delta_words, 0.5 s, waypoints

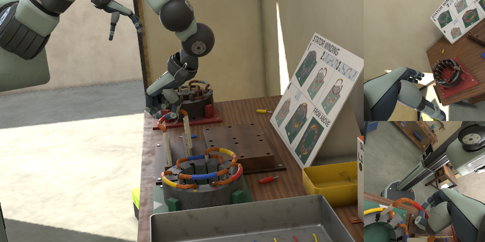R -78 380 1187, 1 100 0, -89 1 46, 0, tips 15 29 90, 16 45 91, 5 37 53, -8 35 47. L -208 277 1791, 1 100 0, -93 1 -37, 81, tips 13 10 103, 18 -89 104, 3 -89 105, -11 -90 102. Base. Camera 574, -3 31 95, 99 10 0

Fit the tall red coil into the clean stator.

R right 2 down 43 away 2 tipnear 2 ccw 1 tipleft 2t501515490i504486490m500500500r500500500 L right 0 B500500500
